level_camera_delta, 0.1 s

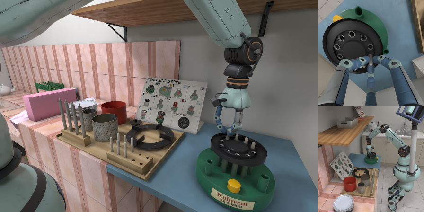R 240 237 455, 0 100 0, 1 0 100, 9, tips 0 -12 146, 10 6 146, -11 6 146. Base. Camera 406, 0 32 95, 100 -1 0

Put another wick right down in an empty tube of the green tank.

R492484501500499500521t500489500i510506500m491505500 B500500500
